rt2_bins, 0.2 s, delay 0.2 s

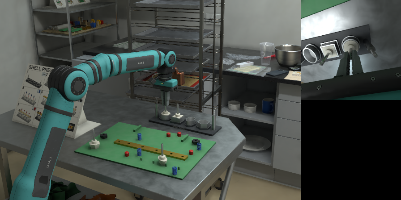R 871 216 96, 0 0 -100, -40 92 0, 7. Camera -188 -1311 799, 50 79 -35, 84 -55 -3

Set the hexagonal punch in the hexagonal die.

0 128 128 129 128 128 128 205
